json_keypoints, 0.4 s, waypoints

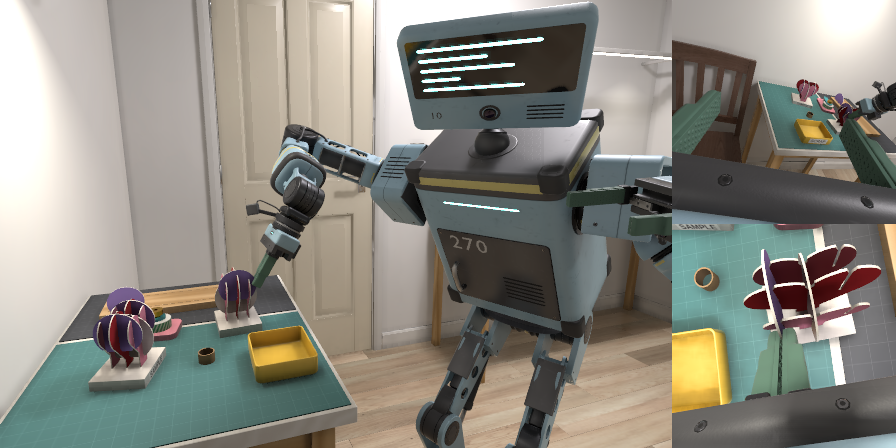R 531 -317 908, 49 -19 -85, -37 -93 0, 1. L 410 286 1117, 74 -67 -7, -66 -74 10, 110. Base. Camera 992 419 1205, -67 -71 -20, -72 69 -1
{"right": {"points": [471.8, -294.2, 1010.2, 534.4, -307.6, 908.2, 526.7, -326.8, 908.1]}, "left": {"points": [321.3, 366.2, 1125.5, 366.8, 237.5, 1123.7, 453.0, 333.9, 1110.5]}, "base": [0.0, 0.0, 0.000]}

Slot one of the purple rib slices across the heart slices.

{"right": {"points": [472.2, -293.7, 998.9, 534.6, -308.0, 896.9, 527.0, -326.5, 896.8]}, "base": [0.0, 0.2, 0.000]}
